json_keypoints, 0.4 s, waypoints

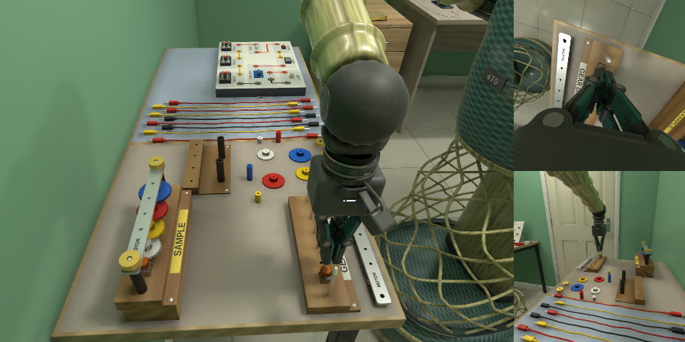R 654 289 93, 1 1 -100, 99 -13 0, 3. Camera 817 576 499, -14 -75 -65, -98 18 1
{"arm": {"points": [652.9, 288.1, 213.0, 642.5, 290.5, 92.9, 664.8, 287.7, 93.0]}}

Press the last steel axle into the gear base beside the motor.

{"arm": {"points": [654.5, 288.5, 207.9, 644.4, 290.4, 88.0, 664.2, 287.7, 87.9]}}
